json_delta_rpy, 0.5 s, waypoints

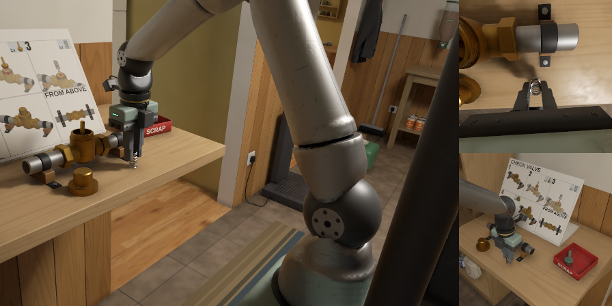R 548 -59 917, 0 0 -100, 4 -100 0, 19. Camera -68 549 1297, 47 -80 -38, -83 -54 12

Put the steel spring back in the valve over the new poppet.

{"arm": {"position": {"x": -0.7, "y": 0.0, "z": 47.6}, "grip": 0.13}}
